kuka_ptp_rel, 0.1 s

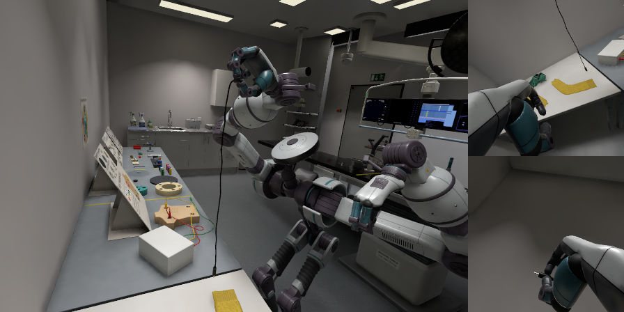R joints 163 -2 -74 71 30 -77 81, 785 288 713, 85 22 -47, 51 -13 85, 0, tips 25 44 133, 27 69 136, 9 56 79. L joints 149 97 -59 124 101 -103 29, 430 495 334, 0 0 -100, -100 -1 0, 9, tips 24 -37 133, 26 -79 135, 8 -54 93. Torso joints 283. Base. Camera 1129 752 663, -60 -77 -22, -80 60 9

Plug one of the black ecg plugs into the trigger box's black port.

L: PTP_REL {A1 -0.01, A2 -0.05, A3 0.00, A4 0.01, A5 -0.02, A6 -0.01, A7 0.04}
